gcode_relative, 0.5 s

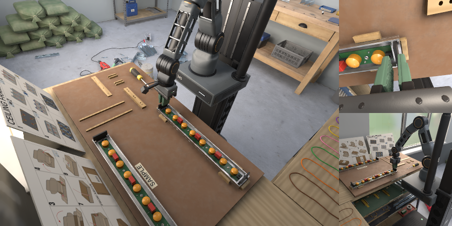R 395 78 76, 1 0 -100, 0 -100 0, 12. Base. Camera 850 581 680, -50 -50 -71, -77 64 9

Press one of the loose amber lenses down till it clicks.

G91 G1 X-0.1 Y102.5 Z9.4 A0.0 B0.0 C0.0 S0.0
